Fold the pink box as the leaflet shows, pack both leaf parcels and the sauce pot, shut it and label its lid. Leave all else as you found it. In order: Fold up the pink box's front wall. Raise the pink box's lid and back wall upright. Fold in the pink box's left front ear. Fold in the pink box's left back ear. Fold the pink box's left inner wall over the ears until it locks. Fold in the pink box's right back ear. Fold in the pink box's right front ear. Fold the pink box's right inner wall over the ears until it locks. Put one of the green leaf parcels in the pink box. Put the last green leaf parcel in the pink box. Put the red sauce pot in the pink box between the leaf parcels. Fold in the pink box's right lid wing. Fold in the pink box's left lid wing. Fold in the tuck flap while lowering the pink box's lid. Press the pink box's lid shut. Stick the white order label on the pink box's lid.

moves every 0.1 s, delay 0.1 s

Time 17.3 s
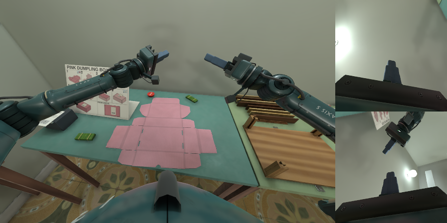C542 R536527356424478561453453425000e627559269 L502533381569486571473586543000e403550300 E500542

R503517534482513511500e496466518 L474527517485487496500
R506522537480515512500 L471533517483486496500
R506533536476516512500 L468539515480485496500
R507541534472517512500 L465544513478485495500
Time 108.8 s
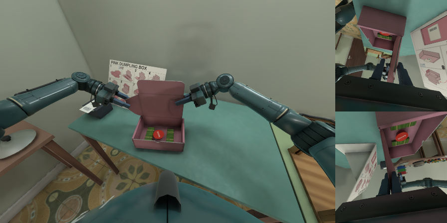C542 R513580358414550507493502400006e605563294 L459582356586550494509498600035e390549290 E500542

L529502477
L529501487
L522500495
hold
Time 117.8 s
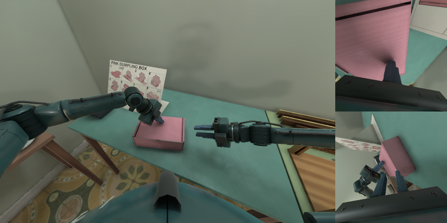C542 R534597330419542541530590467025e630536269 L496606350546586521544458579000e406554302 E500542

L500496499
L500495500
L500494500
L498492500e497492500
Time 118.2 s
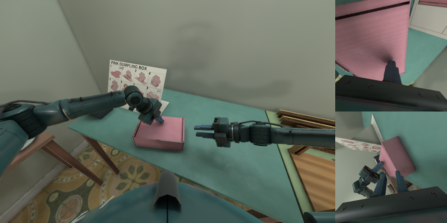C542 R534597330419542541530590467025e630536269 L496605350546587520544458579000e406553302 E500542

L491480499501500500500
L482471498502499500526
L467478501505498499500
R500499501499501500475 L455491505508497498500
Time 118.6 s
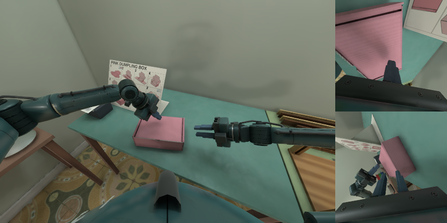C542 R534597330419542541530590467025e630535269 L492596350546586522543457579000e402548300 E500542

R496495503493504499500 L448498506510496498500
R491491505487507498500 L447500507511496498500e464499462
R490489506485509497500 L446500507511496498500e467497460
R491489505485509498500 L448500507510496498500e472497461
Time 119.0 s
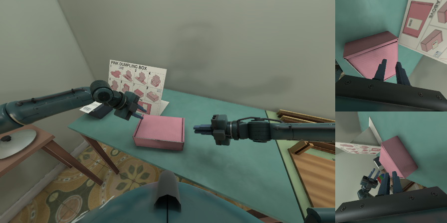C542 R532595331422547541529585457004e628530272 L470594352547580537538444574026e386548286 E500542

R493491504488507498500 L460500505508496498500
R495494503491505498500 L472501503506497499500
R496496502493504499500 L477500503505498499500
R496496502494504500500e491489506 L478500503504498499500
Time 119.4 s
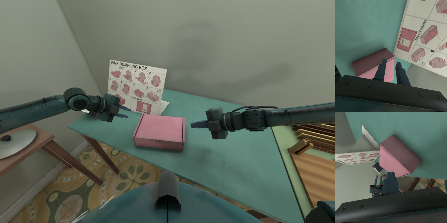C542 R529591333428557539525575439000e621518279 L452594354546574549532434568026e377547272 E500542

R495494503493504499500e492489505 L476500503504498499500
R494493504491505498500e490487506 L470499504506498499500
R492491504488506498500e490489506 L465499504507497499500
R490490503486507498500e493496506 L461500505508497499500
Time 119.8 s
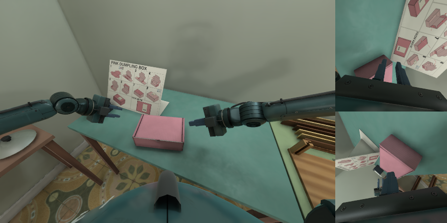C542 R527589334431561538522568430000e618513281 L441594356546569556529429564026e373546264 E500542

R490489503485508499500e496504506 L455500506509497498500
R492491503487508499500e497505506 L449499506510496498500
R495495501493504499500 L447499506511496498500
R498498500498501500500 L447499506511496497500
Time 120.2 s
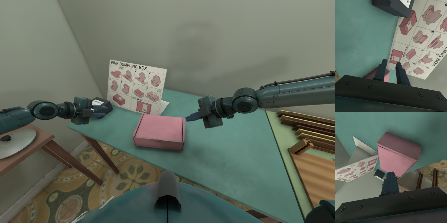C542 R523585336436570532515552416000e616513283 L421593358544559567524420555026e370544254 E500542

L449499505510496497500
L454499505510496498500
L467499504508497499500
L479499502505498500500
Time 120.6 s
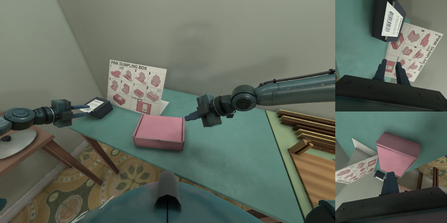C542 R523584336436571531514550415000e616513284 L399593361541547578517412543026e369544247 E500542

L484499502503499500500
L484499502503499499500
L484500502504499499500e501505498
L484499502504498499500e501508497
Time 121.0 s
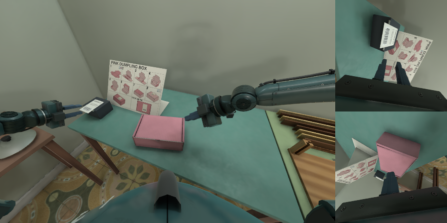C542 R523584336436571531514550415000e616513284 L390593362540542582516409539026e368544246 E500542

L486503502504498499500e502518497
L487508503505499499500e503523498
L484513503505498498500e504528499
L485512503505498498500e505527499
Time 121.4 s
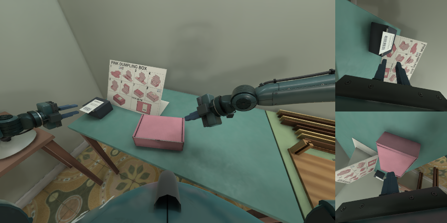C542 R523584336436571531514550415000e616513284 L384593363539536585514407533026e369551246 E500542

L491513505506499498500e508530501
L498522506507499498500e513540503
L502523506505499498500e514538503
L502513503502500498500e508519502
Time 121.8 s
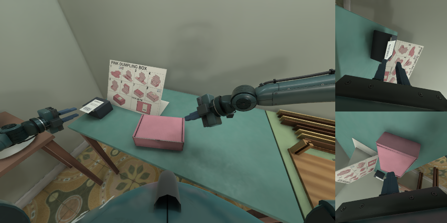C542 R523584336436571531514550415000e616513284 L380600365539527588511404524026e373565246 E500542

hold
L500499500
hold
hold
hold
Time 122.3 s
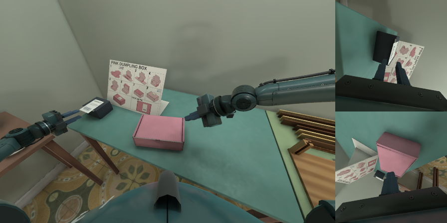C542 R523584336436571531514550415000e616513284 L381604366539524589509403523026e375570246 E500542

L500499500
L500498500
L500499500
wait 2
L499505510
